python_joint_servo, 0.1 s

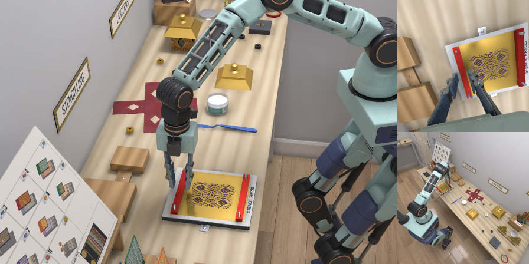R joints 6 57 36 73 -35 60 -35, 619 156 54, 0 -1 -100, -94 34 0, 30. Torso joints 357. Base. Camera 739 1319 1157, -11 -77 -63, -99 17 -3
arm.servo_j([0.096, 1.000, 0.633, 1.281, -0.616, 1.055, -0.604])
arm.gripper.move(0.030)
torso.move(0.357)
base.move(0.000, 0.000, 0.000)

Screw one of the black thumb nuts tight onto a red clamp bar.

arm.servo_j([0.182, 0.936, 0.649, 1.348, -0.600, 1.056, -0.673])
arm.gripper.move(0.034)
